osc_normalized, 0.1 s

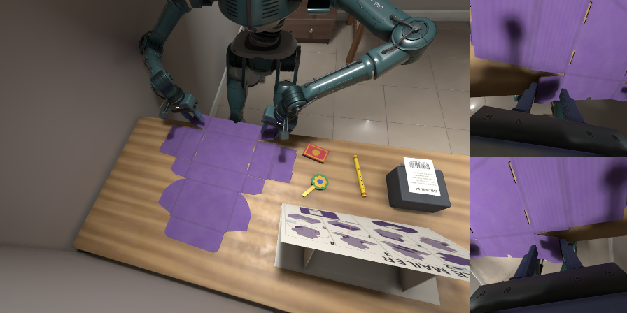R 393 -187 35, 0 33 -94, -5 -94 -33, 45. L 402 122 34, -2 -33 -94, -3 -94 34, 45. Base. Camera 865 202 726, -42 -23 -88, -26 96 -13

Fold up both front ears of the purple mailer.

[-0.008, -0.014, -0.015, -0.023, -0.003, 0.010, 0.19, -0.006, 0.002, -0.039, 0.098, -0.006, -0.004, 0.18, 0.000, 0.000, 0.000]
